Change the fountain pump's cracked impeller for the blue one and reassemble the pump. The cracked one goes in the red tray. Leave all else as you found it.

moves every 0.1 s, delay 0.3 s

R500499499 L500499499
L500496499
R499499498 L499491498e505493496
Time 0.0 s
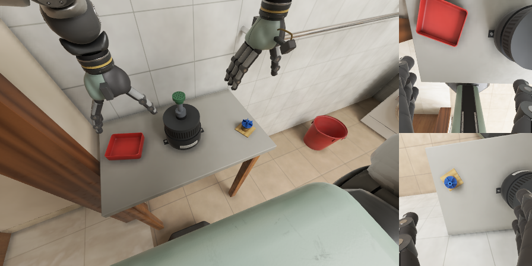C553 R539565354500600500406501466126t500425645i523574647m500574647r477574647e593488300 L448579325500600501594500534126t500576645i523426647m500426647r477426647e402493265

R499499498 L499482498e510485490
L500473498e512483488
L500473499e510487491
L500481499
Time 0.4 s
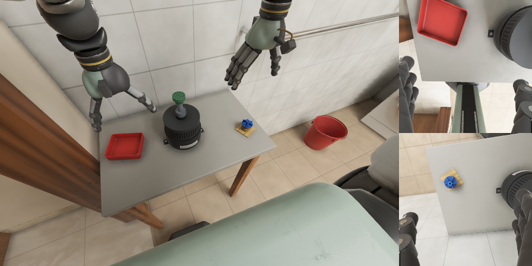C553 R539565353500600500406500466126t500425645i523574647m500574647r477574647e593488300 L448577325499600500594500534126t500576645i523426647m500426647r477426647e403492264

L499490499
L499496499
hold
hold
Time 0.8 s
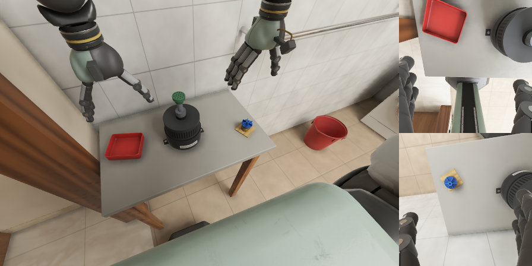C553 R539565354500600500406500466126t500425645i523574647m500574647r477574647e593488300 L448567326499600501594500534126t500576645i523426647m500426647r477426647e407486260

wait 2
L499499498
L499499497
hold
L499499498
hold
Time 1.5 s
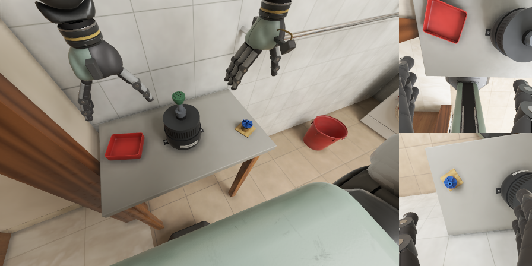C553 R539565354500600500406500466126t500425645i523574647m500574647r477574647e593488300 L448567325499600501594500534126t500576645i523426647m500426647r477426647e407486260

hold
B500495500
B500483500
B500470501
B500464501
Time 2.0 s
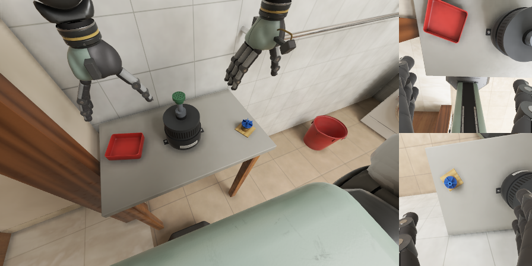C553 R539565354500600500406500466126t500425645i523574647m500574647r477574647e593488300 L448567325499600501594500534126t500576645i523426647m500426647r477426647e407485260

B500469500
B500483500
hold
hold
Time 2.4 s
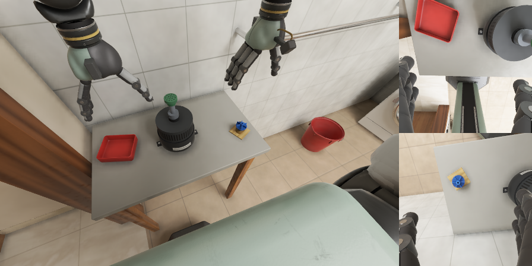C553 R540565354501600500406501466126t500425645i523574647m500574647r477574647e594488300 L448567325500600501594500534126t500576645i523426647m500426647r477426647e408485260

hold
hold
hold
hold
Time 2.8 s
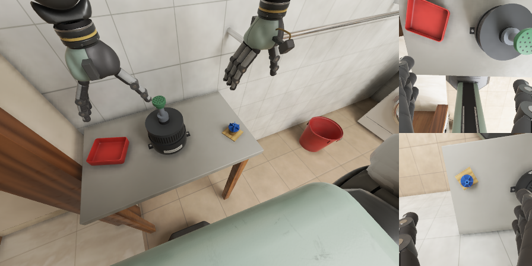C553 R538565353501600500406501466126t500425645i523574647m500574647r477574647e592488300 L447567325499600501594500534126t500576645i523426647m500426647r477426647e406486259

hold
hold
hold
hold
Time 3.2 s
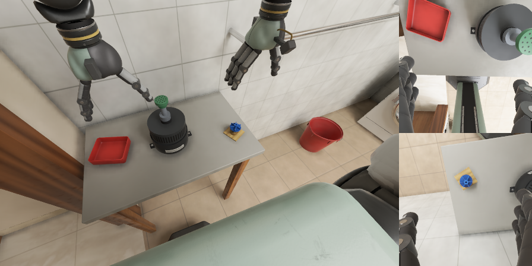C553 R539565354500600500406500466126t500425645i523574647m500574647r477574647e592488300 L448567325499600500594501534126t500576645i523426647m500426647r477426647e407485259

R501500499
R503500498
R504499497499501501500
R506499496498502502500
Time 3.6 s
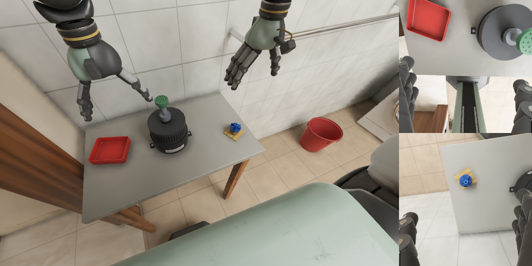C553 R539565354500600500406501466126t500425645i523574647m500574647r477574647e593488300 L448567325499600501594500534126t500576645i523426647m500426647r477426647e407485260

R508500495498502503500e509503495
R511501493498502504500e512503493
R512501492497502505500e514504492
R513502490496502506500e516507492
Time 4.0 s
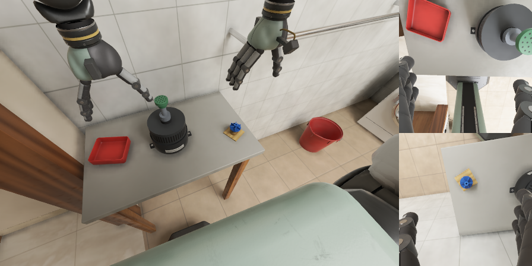C553 R541565353499600499405499467126t500425645i523574647m500574647r477574647e595489300 L448567325499600501594500534126t500576645i523426647m500426647r477426647e407485260

R514504489495503506500e518509491
R514505487495503508500e520511490
R513505485494502509500e522513489
R512506482493502510500e523515489
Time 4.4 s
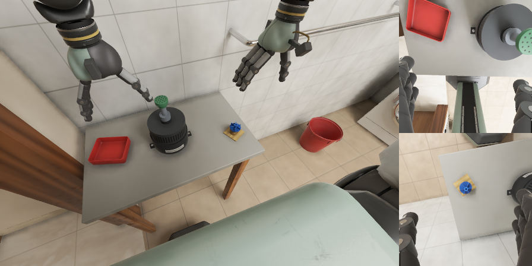C553 R546566350491599494405490471126t500425645i523574647m500574647r477574647e601491296 L448567325499600501594500534126t500576645i523426647m500426647r477426647e407485260

R510508481493502511500e524518489
R507510479492501513500e525522489
R504511477491500515500e524525490
R500510476491499516500e523528491
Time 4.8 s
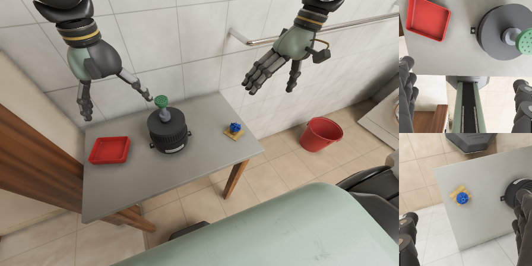C553 R552569344478596486406475476126t500425645i523574647m500574647r477574647e611497291 L448566325499600501594500534126t500576645i523426647m500426647r477426647e407485260

R496510474491497517500e521531493
R492510473490496518500e520534495
R488509474491495518500e518536497
R485507475492494519500e514539500
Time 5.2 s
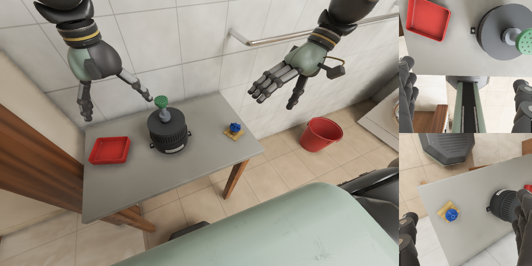C553 R553573335457587475414452481126t500425645i523574647m500574647r477574647e623508285 L448567325499600501594500534126t500576645i523426647m500426647r477426647e407486260

R484504477493493518500e512538502
R483502481494493517500
R482502486496493516500
R482501490498494514500e502533509
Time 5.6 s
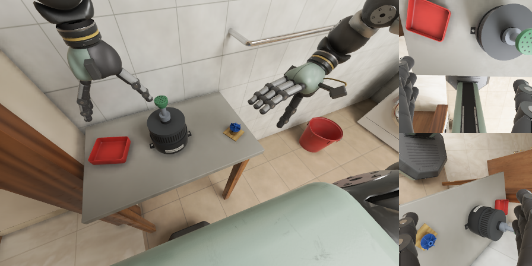C553 R549577324438568460432428483126t500425645i523574647m500574647r477574647e631525283 L448567325499600501594500534126t500576645i523426647m500426647r477426647e407486260

R482500493500495512500e500532510
R482499497502495511500e497529513
R481499500503495510500
R479499501503495509500e493526519
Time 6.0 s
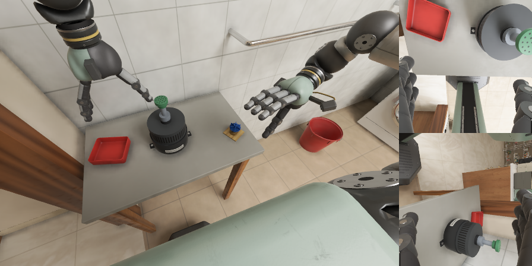C553 R541578318429549450453414483126t500425645i523574647m500574647r477574647e634539286 L448567325499600501594500534126t500576645i523426647m500426647r477426647e407486260

R478498501503495508500e491522520
R477497501504494506500e488517524
R475497500505493505500e485513526
R474496499505492505500e482510526
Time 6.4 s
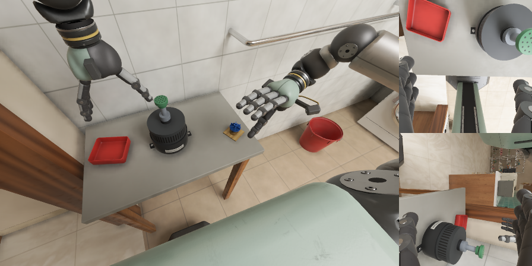C553 R533578318426539445468408477126t500425645i523574647m500574647r477574647e632551292 L448567325499600501594500534126t500576645i523426647m500426647r477426647e407486260

R474496498505492504500e482506527
R474496497506492503500e481502527
R474495497507492502500e480496526
R474495496508491501500e478491527
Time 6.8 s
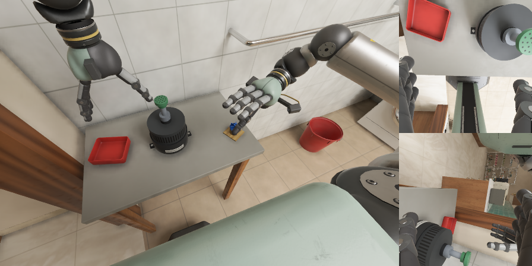C553 R523577319429536440479407468126t500425645i523574647m500574647r477574647e626556302 L448567325499600501594500534126t500576645i523426647m500426647r477426647e407485260

R475495495508491499500e476487526
R477496495508491498500e475483524
R479497495509491498500e476480522
R481498495510492497500e478477519
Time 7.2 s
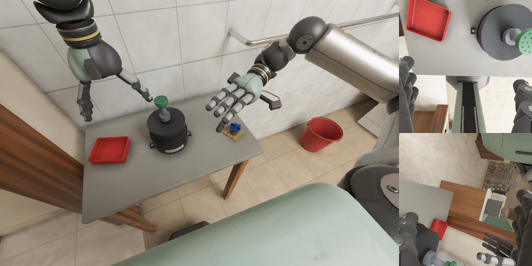C553 R512575318436540435487411457126t500425645i523574647m500574647r477574647e617555313 L448567325499600501594500534126t500576645i523426647m500426647r477426647e407485259

R483498496510493496500e478475516
R485498498510493495500e477470514
R488499499511494494500e477468510
R490499500512494493500e478466508
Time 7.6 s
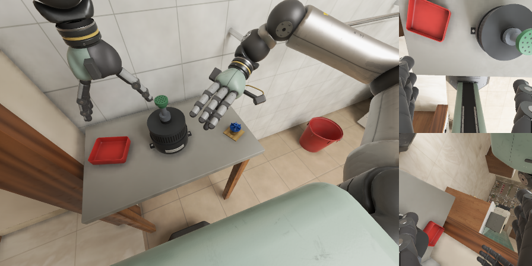C553 R503575316446551433491417445126t500425645i523574647m500574647r477574647e607547322 L448567325499600501594500534126t500576645i523426647m500426647r477426647e407485259

R493500502512495493500e479467505
R495500505512496493500e480467502
R498499506512496493500e482466498
R501499508513496493500e483466495
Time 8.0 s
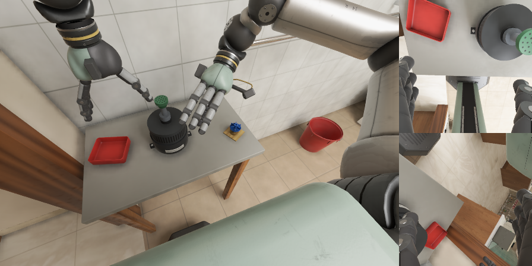C553 R498575316458565437490428431126t500425645i523574647m500574647r477574647e598533327 L448567325499600500594500534126t500576645i523426647m500426647r477426647e407485259

R504499510514497493500e485467493
R506498512514497493500e487468491
R508497513513497493500e488470489
R511496514513498493500e489471487
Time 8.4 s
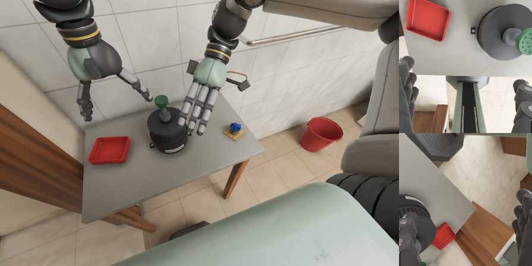C553 R498575320469580448488443419126t500425645i523574647m500574647r477574647e591519326 L448566325499600500594500534126t500576645i523426647m500426647r477426647e407485259

R512494515513498493500e491473486
R513493514513497494500e492475486
R514493514512497494500e493478486
R514492513511498494500e493480486
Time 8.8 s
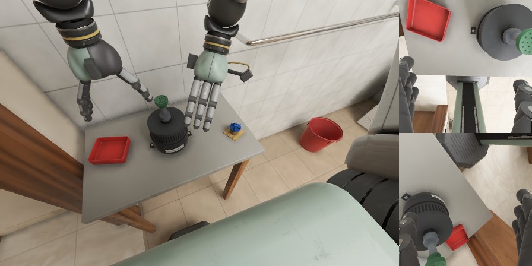C553 R501574327479591464487461409126t500425645i523574647m500574647r477574647e587506321 L448566325499600500594500534126t500576645i523426647m500426647r477426647e407485259

R513491513510499494500e493481487
R513491511509499495500e494483487
R513491510508499495500e495486488
R512491509507499496500e495488489
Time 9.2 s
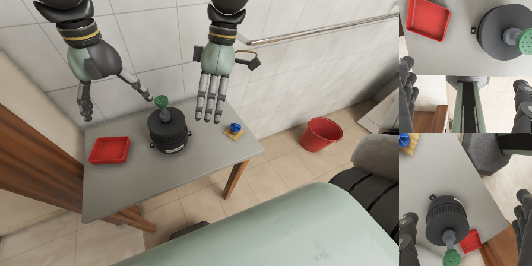C553 R508571334488597480488479403126t500425645i523574647m500574647r477574647e584496315 L448566325499600501594500534126t500576645i523426647m500426647r477426647e407485259

R510492508506499496500e496489491
R509493506506500496500e496491492
R507494504505500497500e497493493
R506495503503500498500e497494495
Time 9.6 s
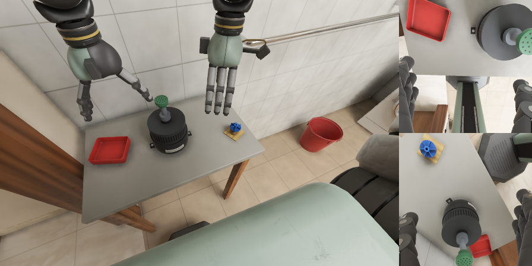C553 R513568339495600492488491401126t500425645i523574647m500574647r477574647e583490309 L448567325499600501594500534126t500576645i523426647m500426647r477426647e407485259

R504496502502500499500
R502497500
R501499499501500499500
R500499499
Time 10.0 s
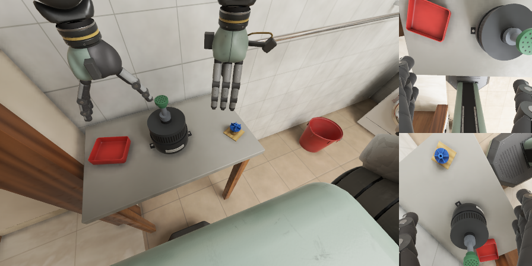C553 R517566342499600499488498401126t500425645i523574647m500574647r477574647e582486306 L448567325499600501594500534126t500576645i523426647m500426647r477426647e407485260

hold
hold
hold
hold
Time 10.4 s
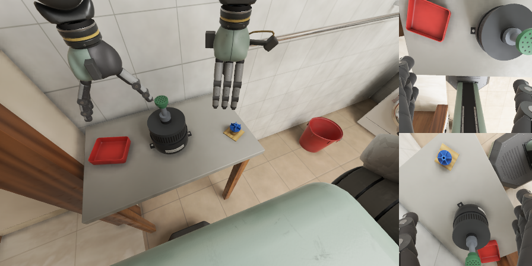C553 R518565342500600500488500401126t500425645i523574647m500574647r477574647e582486305 L448567325499600501594500534126t500576645i523426647m500426647r477426647e407486260

R500499498
hold
R500499498
R500499498
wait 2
Li500499500r500499500
Li500492496r500492496
Li500483492r500483492
Li500481489r500481489
hold
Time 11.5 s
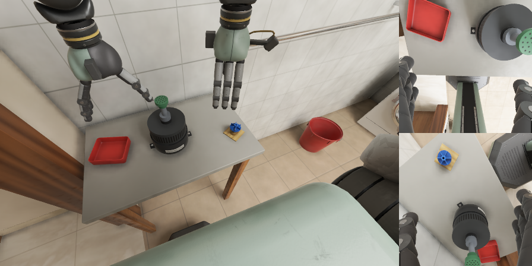C553 R518565342500600500488500401126t500425645i523574647m500574647r477574647e582486305 L448567325499600501594500534126t500576645i523425646m500426647r477425646e407486260

Li500491493r500491493
hold
hold
Li500494495r500494495
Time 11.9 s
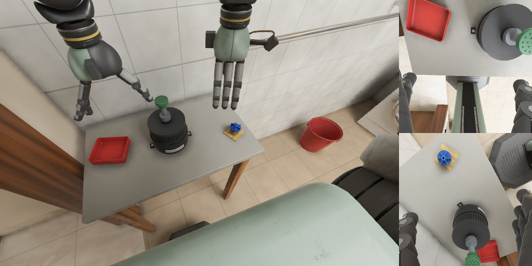C553 R518565342500600500488500401126t500425645i523574647m500574647r477574647e582486305 L448567325499600501594500534126t500576645i523409638m500426647r477409638e407486260

Ri500502499r500502499 Li500496497r500496497
Ri500509496r500509496 Li500496496r500496496
Ri500514493r500514493
Ri500522487r500522487 Li500496497r500496497
Ri500516490r500516490
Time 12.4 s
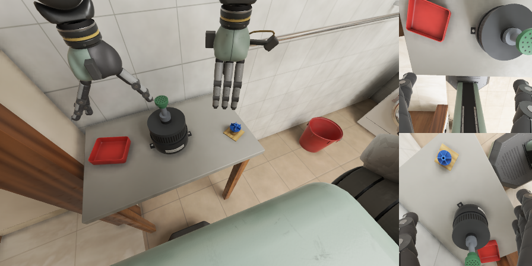C553 R518565342500600500488500401126t500425645i523574647m500574647r477574647e582486305 L448567325499600501594500534126t500576645i523404635m500426647r477404635e407486260

Ri500513491r500513491 Li500496497r500496497
Ri500508494r500508494 Li500496497r500496497
Ri500506495r500506495 Li500496496r500496496
Ri500504496r500504496
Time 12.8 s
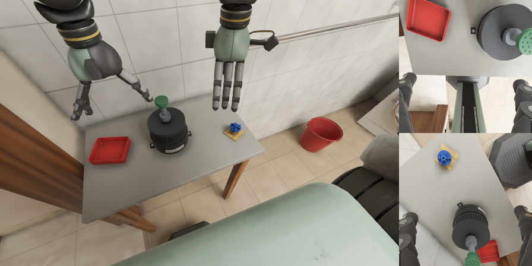C553 R518565342500600500488500401126t500425645i523593636m500574647r477593636e582486305 L448567325499600501594500534126t500576645i523403634m500426647r477403634e407486260

Rt500503500m500497500 L501499500t500497500i500497497m500503500r500497497
Rt500507500i500502499m500494500r500502499 L502499501t500494500m500507500
Rt500510500m500491500 L504499503t500491500m500510500
Rt500511500m500490500 L505499505t500489500m500510500
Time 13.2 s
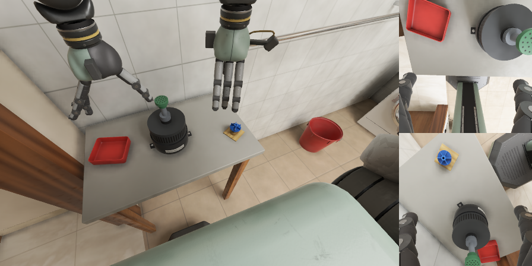C553 R518565342500600500488500401126t500424645i523601630m500574647r477601630e582486305 L448567325499600501594500534126t500576645i523401633m500426647r477401633e407486260

Rt500510500m500489500 L505499505t500490500m500510500
Rt500508500m500489500 L505499505t500492500m500511500
Rt500506499m500489499 L505499505t500494500m500511500
Rt500505499m500489499 L505499505t500494500m500511500
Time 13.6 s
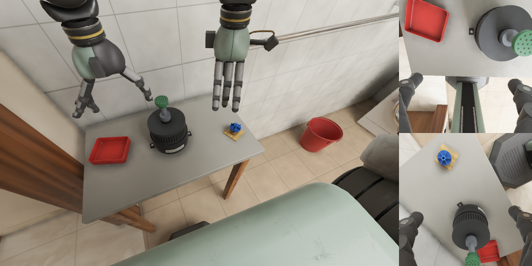C553 R518565342500600500488500401113t500434645i523603628m500564647r477603628e582486305 L450567327499600500594500534113t500567645i523401633m500436647r477401633e409486261

Rt500506500m500489500 L505499505t500494499m500511500
Rt500507500m500489500 L505498506t500493499m500511500
Rt500509500m500489500 L505498505t500492499m500511500
Rt500509500m500490500 L505499505t500491500m500510500
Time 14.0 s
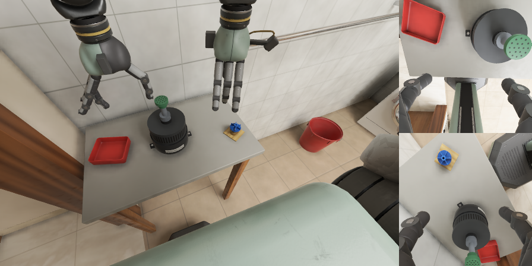C553 R518565342500600500488500401092t500442645i523603629m500551646r477603629e582486305 L452567330499600500594500534092t500559646i523401633m500449647r477401633e412486263

Rt500509500m500495500 L505499505t500491500m500505500
Rt500509499m500496500 L505499505t500491500m500504500
Rt500509500 L505499505t500491500
Rt500509500 L505499505t500491500
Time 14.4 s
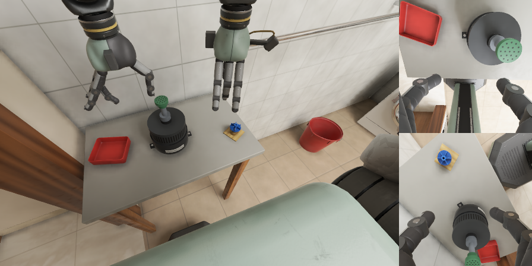C553 R518565342500600500488500401072t500450645i523603629m500539646r477602629e582486305 L454566332499600500594500534072t500551645i523401633m500461647r477401633e415486266

Rt500502500m500493499 L505498505t500498500m500508499
Rt500513498i500498502m500475494r500498502 L506499505t500487498i500499499m500525494r500499499
Rt500502500i500500499m500501501r500500499 L505499506t500498500i500496496m500499500r500496496
Rt500502500m500506501 L505499505t500498500i500496496m500493501r500496496
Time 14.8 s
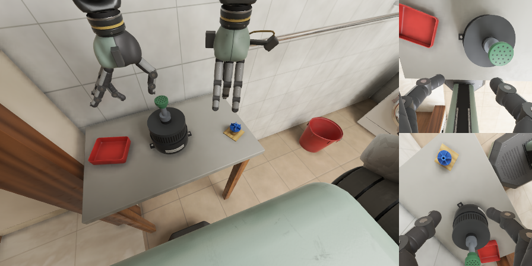C553 R518565342500600500488500401059t500459645i523603629m500535646r477602629e582486305 L457566335499600500594500534059t500541645i523401633m500464647r477401633e419486268

L505498505i500496496r500496496
Ri500504496r500504496 L505498505t500501500
Ri500504496m500503500r500504496 L505499505500500499500
Ri500504496r500504496 L505499505i500493494r500493494
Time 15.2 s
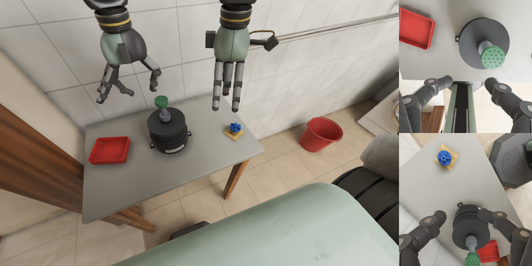C553 R518565342500600500488500401046t500464645i523600631m500528646r477600631e582486305 L459566338499600500594500534046t500536645i523402633m500472646r477402633e422487270

L504499505
L505499505i500496496r500496496
L505499505
Ri500504496r500504496 L505498505
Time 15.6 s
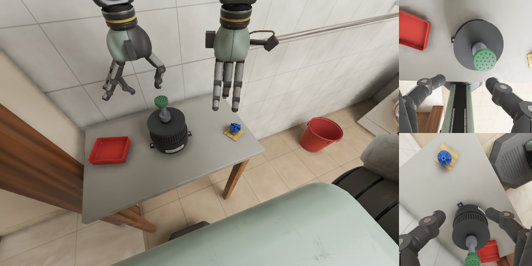C553 R518565342500600500488500401053t500464645i523599632m500535646r477599632e582486305 L462565341500600500594500534054t500537645i523402633m500465647r477402633e426488272

L505499504
L504499504
Ri500504496r500504496 L502499502
hold
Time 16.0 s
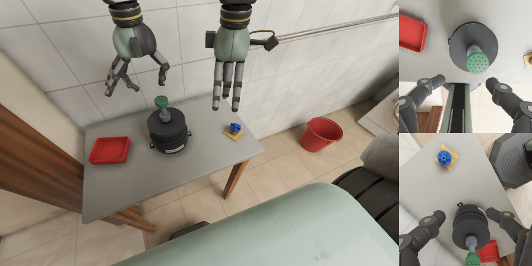C553 R518565342500600500488500401054t500464645i523599633m500535646r477599633e582486305 L464565344500600500594500534054t500537645i523398629m500465647r477398629e430488273

L499499499
hold
Ri500504496r500504496
R499502498 L500502498
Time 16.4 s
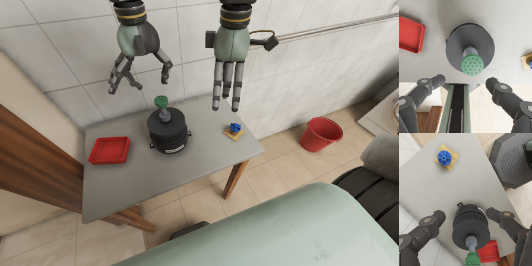C553 R518565342500600500488500401054t500464645i523598633m500535646r477598633e582486305 L465565346500600500594500534054t500537645i523398629m500465647r477398629e432489274

R500509498 L502506499
R500520498 L505514499
R501532498i500504496r500506494 L508524500
R501534498 L507532500
R500527498500500501500 L504537500500500500500
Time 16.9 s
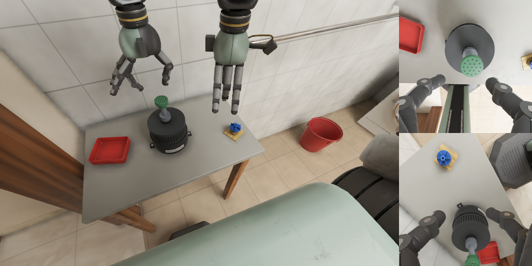C553 R518568342500600500488500401054t500464645i523598633m500535646r477598633e583487306 L466567346500600500594500534054t500537645i523398629m500465647r477398629e432489275

R499515498r500504496e500506505 L501538499
R499506498i500504496 L500541497
L499538497t500497500m500503500
L500531498t500495500m500505500
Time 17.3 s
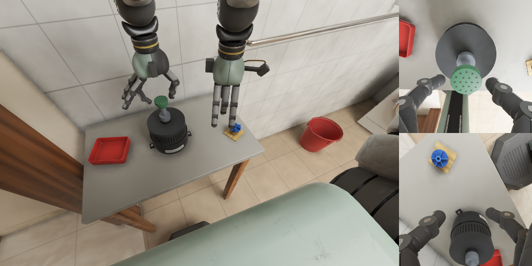C553 R518581341500600500488500401054t500464645i523598633m500535646r477599632e584493311 L469582346500600500594500534054t500537645i523398629m500465647r477398629e429495280

L500520499m500505500
Rr500504496 L500511499t500495500m500505500
R500499498i500504496 L499504498t500495500m500505500
Lt500495500m500505500
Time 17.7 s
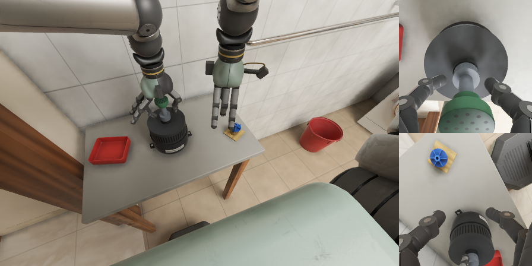C553 R518582341500600500488500401054t500464645i523597634m500535646r477598633e585493311 L469597346500600500594500534049t500534645i523398629m500468647r477398629e426503285

Lt500495500m500505500
Rr500504496 Lt500495500m500505500
Ri500504497 Lt500495500m500505500
Lt500495499m500508498
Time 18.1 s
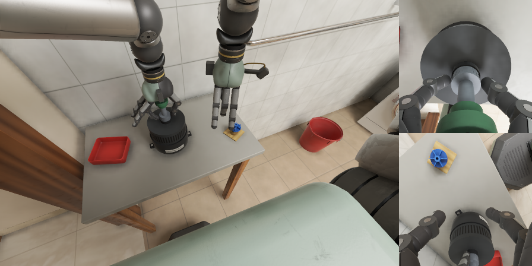C553 R518582341500600500488500401054t500464645i523597634m500535646r477598633e585493311 L469599346500600500594500534038t500529645i523398629m500473647r477398629e425505286

Lt500481493i500503503m500529487r500503503
Ri500504496r500504496 Lt500469485i500505504m500546473r500505504
Lt500464482i500506505m500550467r500506505
Ri500504497 Lt500464482i500506505r500506505
L499499499500496500500i500506505r500506505
